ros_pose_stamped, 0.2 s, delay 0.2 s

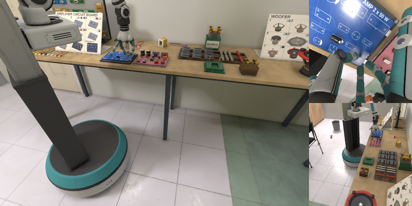R 473 13 841, -1 0 -100, 21 -98 0, 24, tips 0 -20 147, 111 -36 131, 12 16 147, -12 16 146, -113 -36 129. Base. Camera -81 -889 1239, 52 58 -63, 74 -67 -1
pose: {position: {x: 0.4734, y: 0.0129, z: 0.8411}, orientation: {x: -0.995, y: -0.104, z: 0.003, w: 0.001}}
gripper: {position: 0.0244}
thumb: {thumb_x: 0.0000, thumb_y: -0.0202, thumb_z: 0.1469}
index: {index_x: 0.1110, index_y: -0.0362, index_z: 0.1309}
middle: {middle_x: 0.0121, middle_y: 0.0163, middle_z: 0.1467}
ring: {ring_x: -0.0120, ring_y: 0.0161, ring_z: 0.1464}
little: {little_x: -0.1127, little_y: -0.0363, little_z: 0.1291}
base: {forward: 0.0000, left: 0.0000, turn_left: 0.000}

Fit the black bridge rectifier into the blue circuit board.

pose: {position: {x: 0.4970, y: -0.0294, z: 0.8409}, orientation: {x: -0.887, y: -0.462, z: 0.000, w: 0.001}}
thumb: {thumb_x: 0.0000, thumb_y: -0.0201, thumb_z: 0.1469}
index: {index_x: 0.1132, index_y: -0.0369, index_z: 0.1287}
ring: {ring_x: -0.0121, ring_y: 0.0163, ring_z: 0.1464}
little: {little_x: -0.1130, little_y: -0.0364, little_z: 0.1288}
